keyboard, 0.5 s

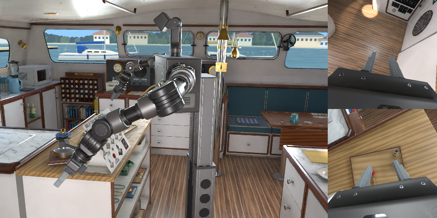R -384 455 2289, -47 87 16, 33 0 94, 60. L -379 516 1009, -64 77 -1, -1 0 100, 37. Camera 707, 0 23 97, 100 -1 0

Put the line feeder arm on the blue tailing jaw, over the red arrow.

R> d12 f90 w40 e1
